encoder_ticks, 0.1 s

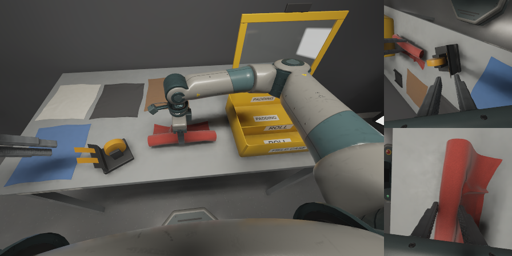R joints 79 17 -92 113 -102 90 7, 477 7 908, 0 0 -100, 100 0 0, 46. L joints 111 106 -110 127 -68 65 -136, 394 428 1032, 29 -55 -79, -37 70 -62, 29. Torso joints 744. Base. Head -6 54. Camera 127 -4 1459, 58 -6 -81, -10 -100 0
2943,2241,1007,3337,888,3068,2123,46,3308,3253,802,3487,1275,2792,502,29,744,0,0,2048,1984,2667

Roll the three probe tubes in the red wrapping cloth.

2968,2242,1029,3355,923,3089,2137,43,3308,3253,802,3488,1275,2792,502,29,744,0,0,2048,1983,2667
